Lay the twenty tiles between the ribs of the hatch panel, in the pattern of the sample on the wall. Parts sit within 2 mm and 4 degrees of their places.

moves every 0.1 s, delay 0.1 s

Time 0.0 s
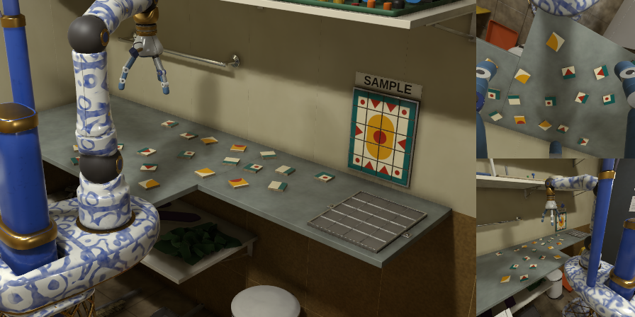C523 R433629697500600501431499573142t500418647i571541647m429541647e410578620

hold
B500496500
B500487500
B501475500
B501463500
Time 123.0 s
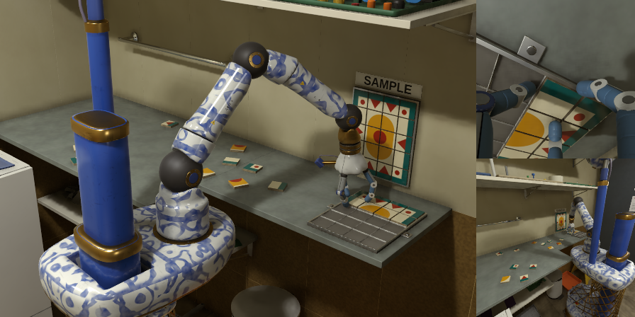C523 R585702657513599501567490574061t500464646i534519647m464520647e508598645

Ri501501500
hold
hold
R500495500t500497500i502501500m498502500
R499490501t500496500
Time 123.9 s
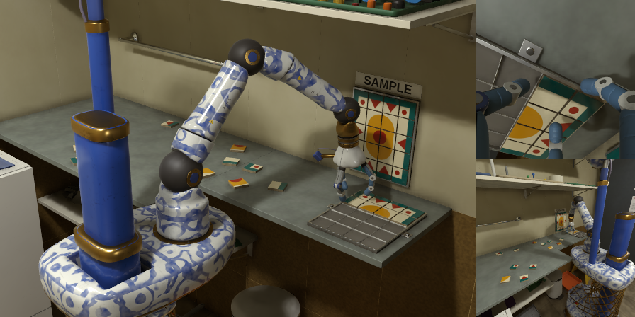C523 R582695660514599502568489573069t500458646i537521646m462522647e501594644

R464484538506508497500
R458488544507509497500
R455491547507510497500
R455493548507510497500
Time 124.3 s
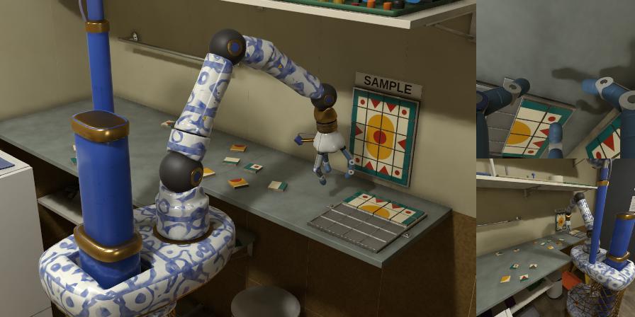C523 R566689676519598509575480563070t500458646i537521646m462522647e487587643

R454494549508510498500e469493502
R454494547509510498500e471495503
R454495548509510498500
R455496548508510498500
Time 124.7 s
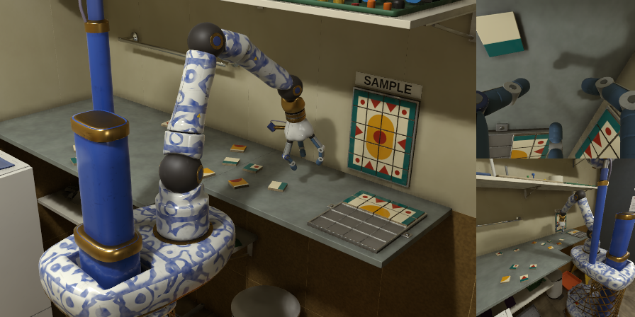C523 R547686696525596517583470548070t500458646i537521646m462522647e475585644

R455497548508509498500
R454498547509509498500
R454498548510510498500
R454499548510510499500
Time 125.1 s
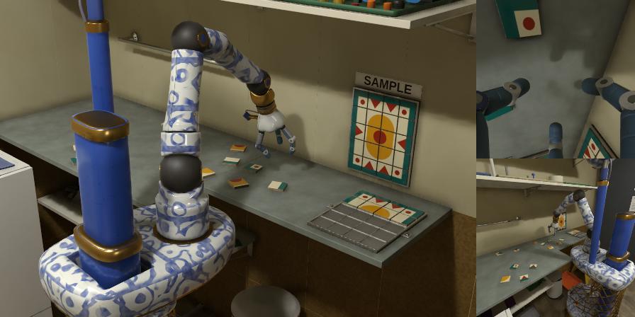C523 R528685716530592524587463532070t500457646i537521646m462522647e464586648

R454500548509509499500
R455501548509509499500
R454501548510509499500
R454502548511509499500
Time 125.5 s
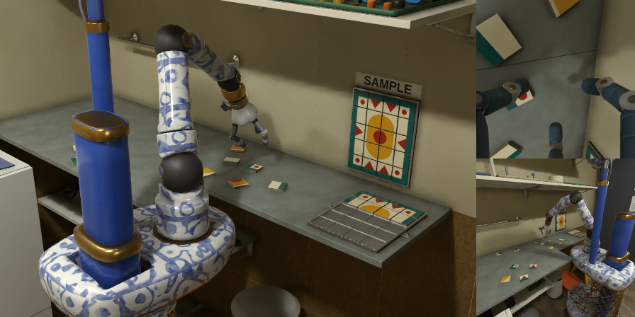C523 R509685736535589530590459515070t500457646i537521646m462522647e451592656

R455503547510508499500
R455504547510508500500
R455505547511508500500
R455506547511508500500
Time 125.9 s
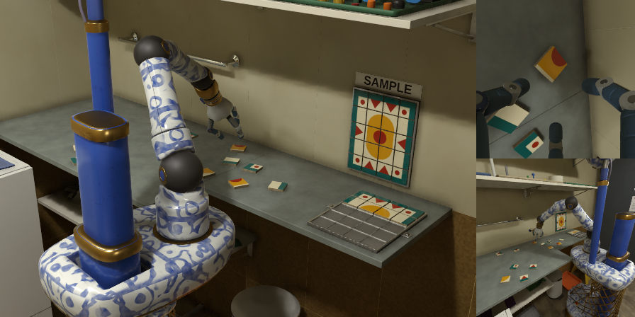C523 R490687756540584537591458497070t500457646i537521646m462522647e436603665

R454506548511508500500
R455507548511508500500
R455508548511507500500
R456509547511507501500
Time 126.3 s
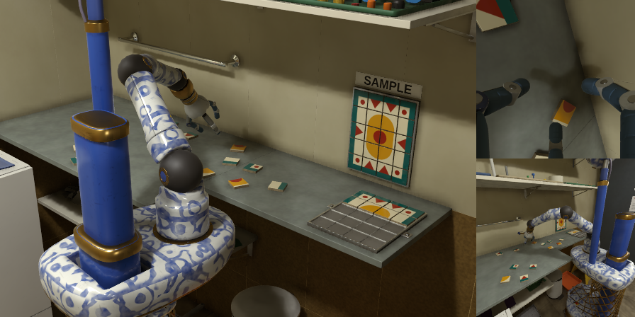C523 R471689776545578544589460480070t500457646i537521646m462522647e425620674

R462508541510506501500
R470507533508505501500
R480505523506503501500
R488503514504501500500
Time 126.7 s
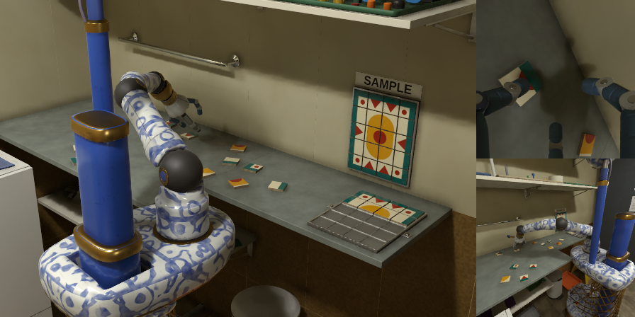C523 R456692792548573549588464468070t500457646i537521646m462522647e423637681

R495501507
R499500502501500500500
hold
hold
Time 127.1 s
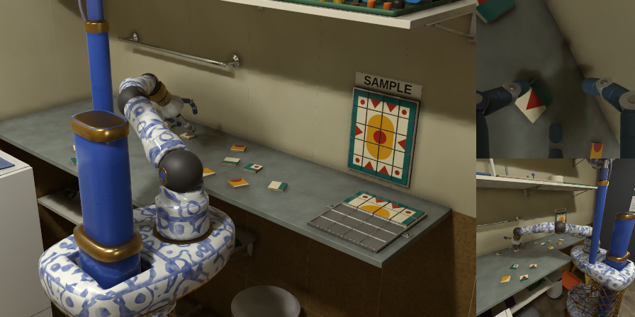C523 R454693795548572550587465466070t500457646i537521646m462522647e424639682

hold
hold
R501499500
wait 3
R501509500
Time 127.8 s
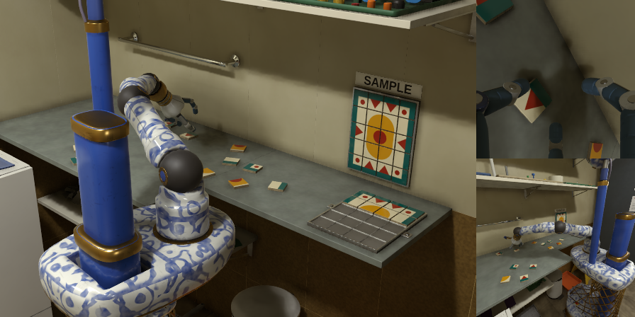C523 R454692795548572550587465466070t500457646i537521646m462522647e424639682

R501519499
R501522499
R500518499
R500513500
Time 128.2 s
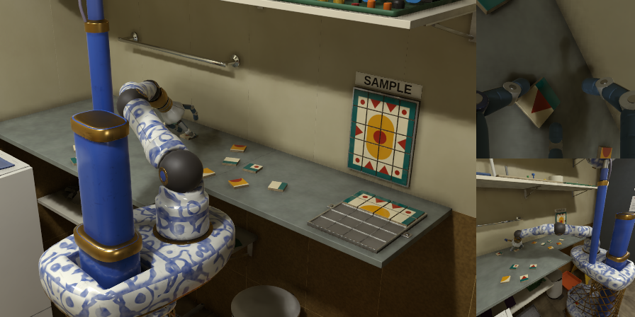C523 R454700795548572550587465466070t500457646i537521646m462522647e423642683

R500510500
R500507500t500499501
Rt500501501i498499500m502497500
Rt500506501i493496500m506494500
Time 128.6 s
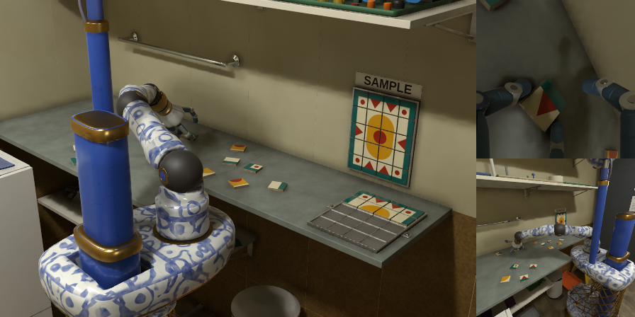C523 R454702795548571551588466466068t500460646i537521646m464524646e422643683

R502506499t500510501i490494500m509492500
Rt500511501i490494500m509492500
Rt500501501i490494500m499499500
Rt500501499i499499499m503495498
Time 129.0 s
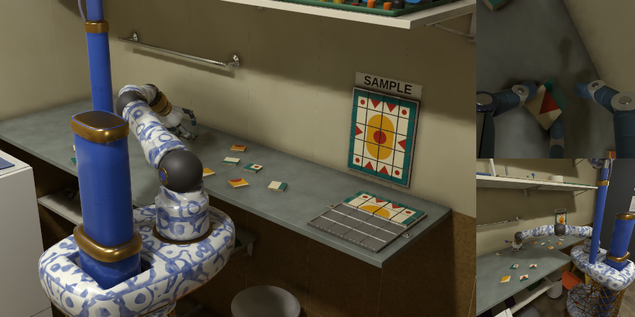C523 R453702795547572551588466466051t500467647i526515647m469521647e422643682

Rt500504498i497498498m508492497
Rt500506498i497498498m510491497
Rt500509498i494497498m511491497
hold
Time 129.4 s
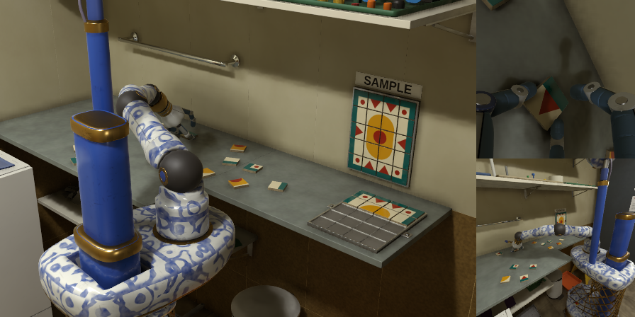C523 R454702795547572551588466466047t500467646i522513645m471520646e422643682

hold
Rm508490497
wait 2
R503502500m507489497
R502500499
R500499496498500500500
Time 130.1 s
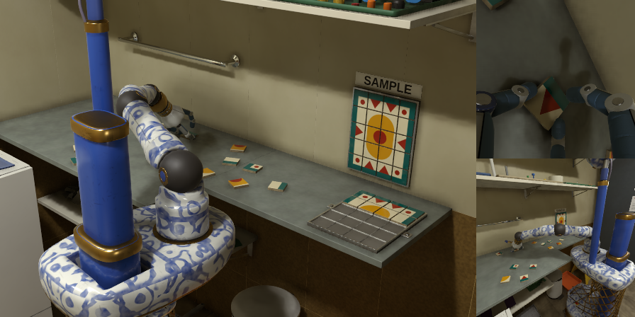C523 R454702795548572551588466466045t500467646i520511644m471521646e422643683

R497499492497500501500
R493499486496500502500
R490499481496500504500
R487500475494501505500m507488497
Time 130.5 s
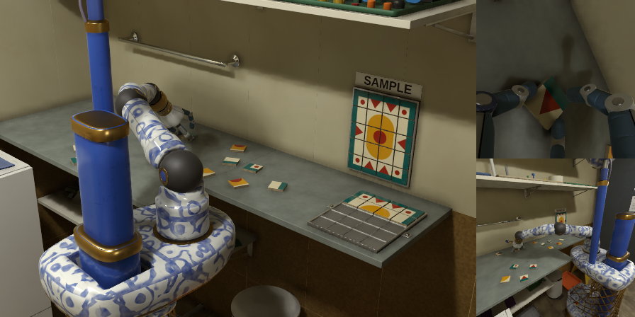C523 R452702791546575548589467468045t500467646i520511644m471521646e420638680

R486500472493501506500
R484500470493500507500
R484500468492500507500e493478484
R484500468492500507500
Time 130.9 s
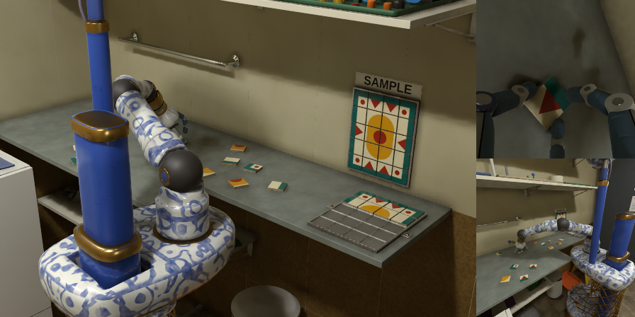C523 R446702779539582541591472470045t500467646i520511644m471520646e417628673

R485500470492501507500
R486500474493501506500
R489500478494500505500
R491501483495500504500
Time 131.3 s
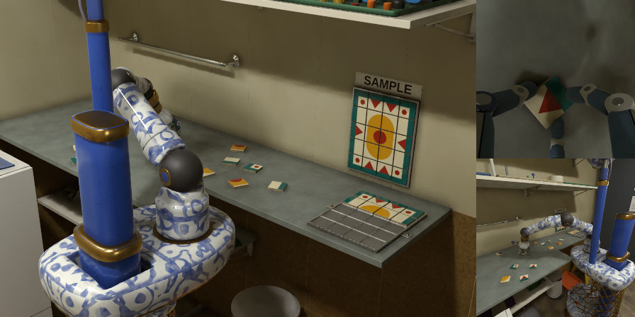C523 R439703767531589533593478472045t500467646i520511644m471520646e416621668

R494500489t500506498m506493498
R498500495t500502500m502497500
Rt500499500i501500500m499500500
Rt500499500i501501500m499500500
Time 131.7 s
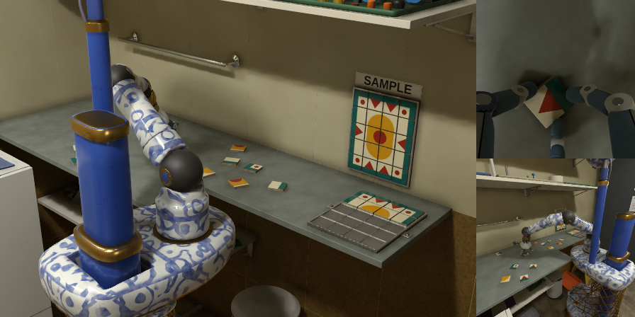C523 R437703763529591530594479473045t500466646i520511644m471521647e416619667

Rt500498500i502501500m498500500
Rt500497500i503502500m498501500
Rt500493500i508504501m495502500
Rt500489500i514508502m492502500
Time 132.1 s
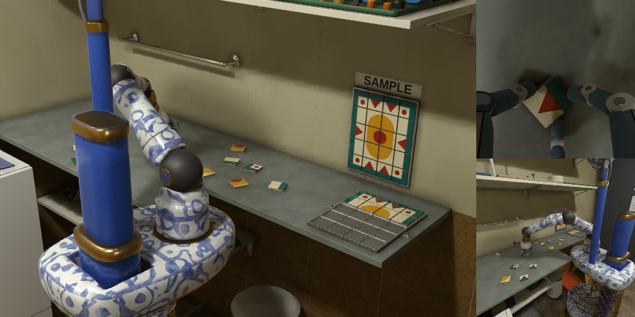C523 R437703763529591530594479473050t500465646i522513644m468522647e416619667

Rt500488500i513507502m494501500
Rt500489501i510506502m496499500
Rt500491501
Rm498499500
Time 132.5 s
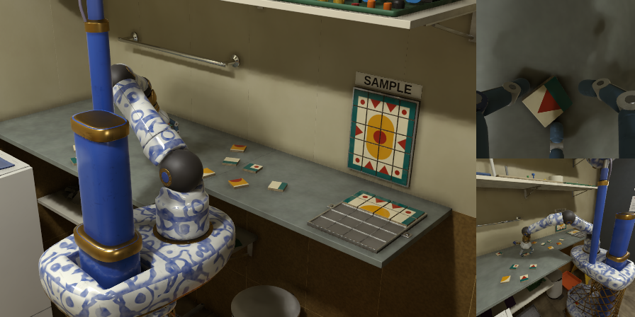C523 R438702763529591530594479473069t500456646i535520646m463523647e417619667

R499502500499500500500m498499500
hold
Rt500499501i499499500m502499500
R499502500500500500500t500504500i494497499m507496499
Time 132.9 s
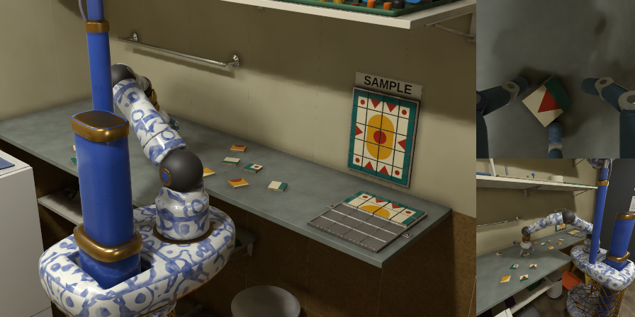C523 R437702763528591529594480473071t500455646i537521647m462522647e417619667

Rt500508499i490494498m511494498
Rt500507499
R501498500t500503499i497498499m504498499
R501493500t500497501i506503501m495503501
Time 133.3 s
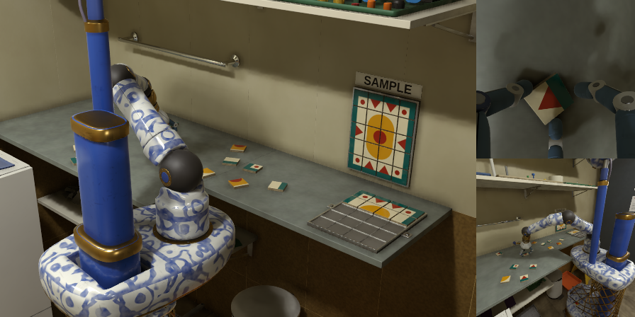C523 R437703763528591529594480473054t500462646i528516645m471517645e417619667

R501488500499497499500t500494501i511506502m491505502
R500487500497493498500t500494501m491505501
R500487500495488498500
R500489500493483497500
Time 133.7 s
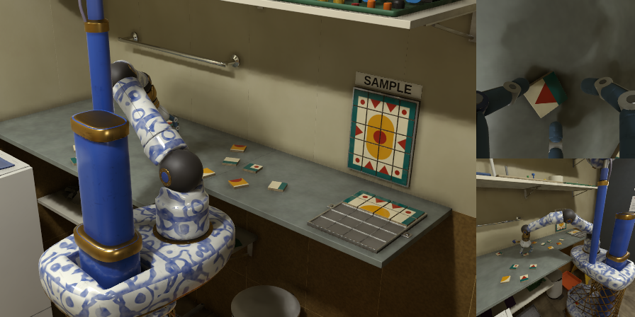C523 R437698763527592529596477483072t500456647i538522647m462522647e419617667

R500494500490478496500i501501500
R501497500489474496500
R501499500489472496500
R500499500489471497500
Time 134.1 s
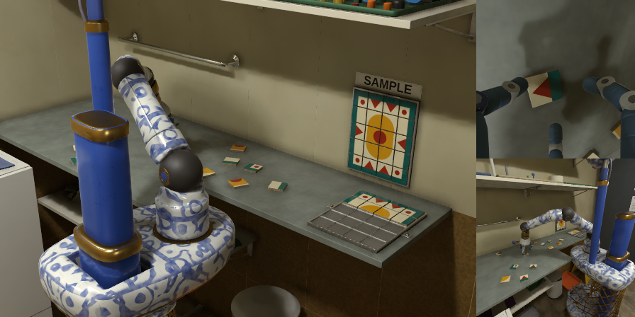C523 R437696762523594525594471521073t500455647i539522647m461523646e424614669

R500500500489471497500
R501500500490471497500
R501500500490470497500
R500500500490470498500
